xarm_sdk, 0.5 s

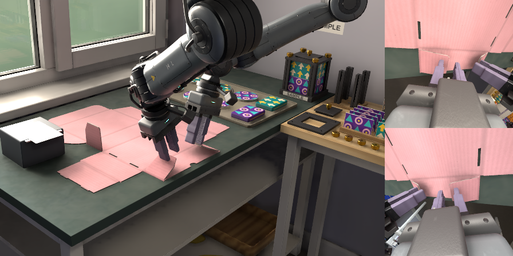R 111 -49 797, 0 35 -94, 0 -94 -35, 26. L 112 51 796, 0 -35 -94, 0 -94 35, 26. Base. Camera -605 844 1330, 58 -71 -40, -76 -64 4
right.set_servo_cartesian([110.6, -48.6, 797.3, -159.5, 0.0, -0.2])
right.set_gripper_position(233)
left.set_servo_cartesian([111.8, 50.8, 796.0, 159.4, -0.1, -0.1])
left.set_gripper_position(237)
base.move(0.0, 0.0, 0.0)

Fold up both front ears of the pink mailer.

right.set_servo_cartesian([111.1, -56.4, 792.3, -155.3, -0.1, 0.2])
right.set_gripper_position(232)
left.set_servo_cartesian([112.1, 57.2, 792.3, 155.2, -0.2, -0.2])
base.move(-0.2, 0.0, 0.0)
